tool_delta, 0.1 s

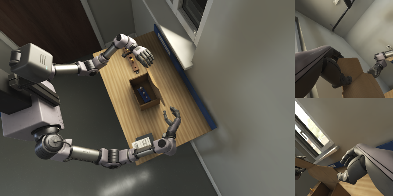R 92 1039 313, -42 20 89, 89 -12 45, 28, tips 15 25 125, 22 68 125, 5 68 125, -13 68 122, -33 69 109. L -34 942 569, 58 39 -72, -17 92 36, 41, tips 18 -19 124, 23 -76 125, 5 -74 125, -13 -75 122, -34 -75 110. Base. Camera 2026, -3 93 36, 100 3 0

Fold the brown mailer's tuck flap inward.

R500500500500500500501t500500500i500501500m500500500r500500500l500500500 L509505501507491523499t495500500i500502500m500500500r500500500l500500500 B500500500
